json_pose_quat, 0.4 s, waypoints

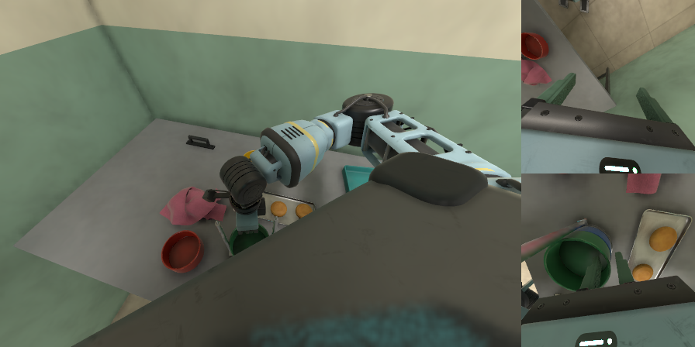R 331 -100 97, -1 1 -100, 92 -40 -1, 26. L 331 436 344, 0 0 -100, 0 100 0, 110. Base. Head -29 52. Camera 144 -36 573, 54 -30 -78, -48 -88 0
{"right": {"position": [0.331, -0.100, 0.097], "rotation": [0.005, -0.835, -0.549, 0.003], "gripper": 0.026}, "left": {"position": [0.331, 0.436, 0.344], "rotation": [0.000, 0.000, 1.000, 0.000], "gripper": 0.110}, "base": [0.000, 0.000, 0.000], "head": [-0.500, 0.901]}

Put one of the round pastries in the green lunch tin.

{"right": {"position": [0.332, -0.100, 0.240], "rotation": [0.003, -0.836, -0.549, 0.006]}}
